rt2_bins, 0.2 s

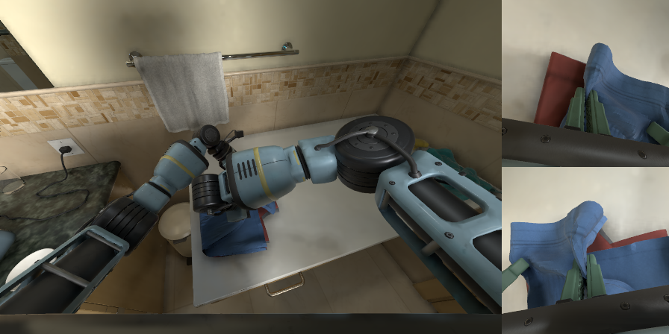R 480 -2 859, 38 -45 -81, -92 -23 -31, 6. L 614 8 855, -6 -65 -76, -93 -23 28, 5. Base. Head 0 46. Camera 186 0 1332, 70 0 -72, 0 -100 0

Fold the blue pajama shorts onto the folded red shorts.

0 128 128 126 129 129 128 245 128 127 125 128 129 127 238 128 128 128 128 128
